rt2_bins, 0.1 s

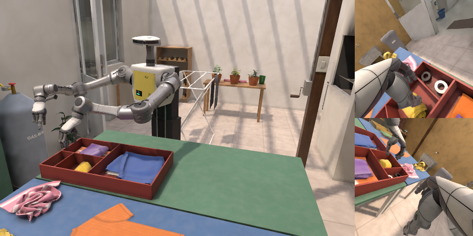R 729 -303 998, 7 8 -99, 65 75 11, 63, tips 10 -3 134, 16 106 136, 7 47 80, -11 44 71. L 728 11 972, -4 -1 -100, -100 -8 4, 44, tips 14 -21 134, 25 -81 135, 7 -81 135, -11 -82 131. Base. Camera 1356 1266 1595, -74 -58 -34, -62 78 2

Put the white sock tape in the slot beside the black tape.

0 128 128 128 128 128 128 94 128 128 128 128 129 128 128 128 128 128 128 128 125 133 130 128 126 126 135 128 128 128 128 127 128 128 127 128 128 127 128 128 128 128
